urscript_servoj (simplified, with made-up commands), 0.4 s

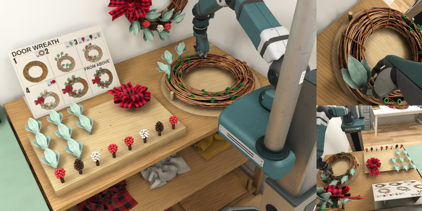R joints 16 65 62 52 170, 701 -188 59, 62 -6 -79, -78 7 -62, 6, tips 14 36 123, 17 70 108, 6 43 74. Torso joints 717. Base. Camera -434 761 940, 65 -41 -64, -55 -83 -3
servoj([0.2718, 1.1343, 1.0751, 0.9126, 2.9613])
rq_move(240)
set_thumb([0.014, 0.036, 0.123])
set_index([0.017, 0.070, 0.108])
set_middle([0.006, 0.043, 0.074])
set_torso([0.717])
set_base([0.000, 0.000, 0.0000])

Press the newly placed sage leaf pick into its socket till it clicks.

servoj([0.2670, 1.1021, 1.0841, 0.9528, 2.9657])
rq_move(180)
set_thumb([0.016, 0.011, 0.124])
set_index([0.018, 0.066, 0.107])
set_middle([0.006, 0.043, 0.071])
set_base([0.000, 0.000, 0.0001])
